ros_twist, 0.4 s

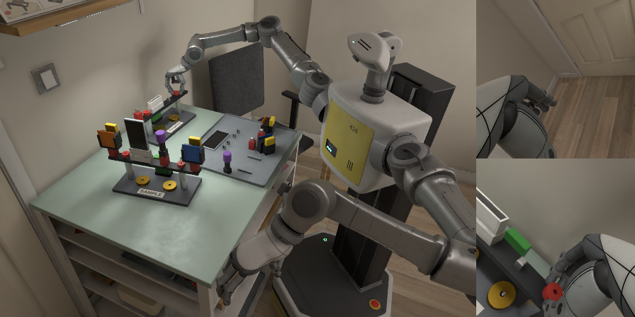R 499 -767 136, 0 0 -100, 79 -61 0, 18, tips 16 33 133, 26 67 134, 7 68 134, -10 44 68. L 604 338 233, 0 0 -100, -100 0 0, 104, tips 9 10 133, 25 -112 135, 6 -113 135, -11 -113 131. Base. Camera 784 713 872, -30 -74 -61, -93 38 0

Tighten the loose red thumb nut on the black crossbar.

right_twist: {linear: {x: 0.001, y: 0.001, z: -0.001}, angular: {x: 0.00, y: 0.01, z: -0.80}}
right_gripper: {position: 0.003}
right_thumb: {thumb_x: -0.005, thumb_y: -0.020, thumb_z: 0.017}
right_index: {index_x: 0.001, index_y: 0.009, index_z: 0.007}
right_middle: {middle_x: 0.001, middle_y: 0.007, middle_z: 0.008}
right_ring: {ring_x: 0.000, ring_y: 0.001, ring_z: -0.012}
left_twist: {linear: {x: 0.000, y: 0.000, z: 0.000}, angular: {x: 0.00, y: 0.00, z: 0.00}}
left_gripper: {position: 0.104}
left_thumb: {thumb_x: 0.000, thumb_y: 0.000, thumb_z: 0.000}
left_index: {index_x: 0.000, index_y: 0.000, index_z: 0.000}
left_middle: {middle_x: 0.000, middle_y: 0.000, middle_z: 0.000}
left_ring: {ring_x: 0.000, ring_y: 0.000, ring_z: 0.000}
cmd_vel: {linear: {x: 0.000, y: 0.000}, angular: {z: 0.000}}
